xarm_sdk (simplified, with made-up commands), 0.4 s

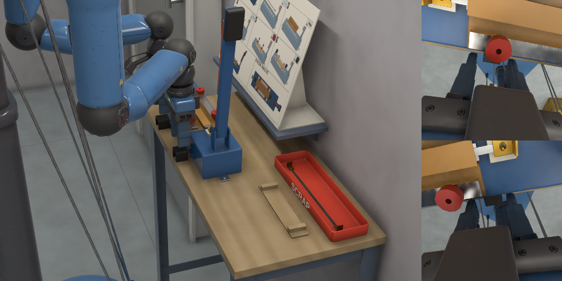R 321 -40 64, 0 0 -100, -16 -99 0, 42. L 348 123 68, 0 0 -100, -17 -99 0, 42. Base. Camera -326 -1362 974, 41 74 -53, 88 -48 0
right.set_servo_cartesian([321.0, -39.8, 63.7, -180.0, 0.2, -9.4])
right.set_gripper_position(378)
left.set_servo_cartesian([348.1, 122.8, 67.7, -180.0, 0.1, -9.6])
left.set_gripper_position(378)
base.move(0.0, 0.0, 0.0)

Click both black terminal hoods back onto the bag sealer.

right.set_servo_cartesian([320.9, -39.8, 63.7, -180.0, 0.2, -9.4])
left.set_servo_cartesian([348.1, 122.9, 63.5, -180.2, -0.1, -9.9])
base.move(0.0, -0.1, 0.0)
